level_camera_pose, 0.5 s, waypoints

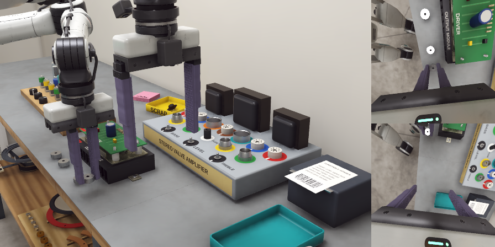R -46 271 651, 0 100 0, 82 0 57, 108. L -219 425 802, 0 100 0, 82 0 57, 24. Camera 1288, -1 36 93, 100 3 0
R489568413500600500582500557108 L445606450500600500582500557024

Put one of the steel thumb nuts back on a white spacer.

L446590452500600499497501600000
